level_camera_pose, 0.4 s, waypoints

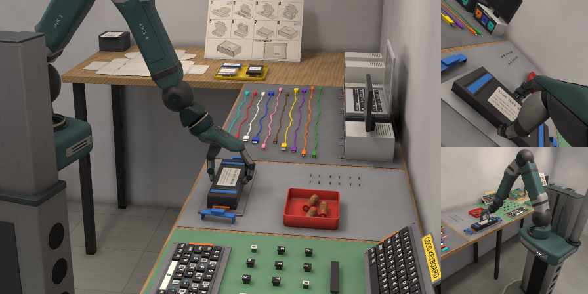R 20 644 1533, 3 100 -1, 99 -3 -16, 64, tips 15 7 124, 21 86 125, 4 86 125. Base. Camera 681, 0 35 94, 100 0 0
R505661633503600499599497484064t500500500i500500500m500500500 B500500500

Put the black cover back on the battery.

R506658633503600499599497485077t500494500i500506500m500506500
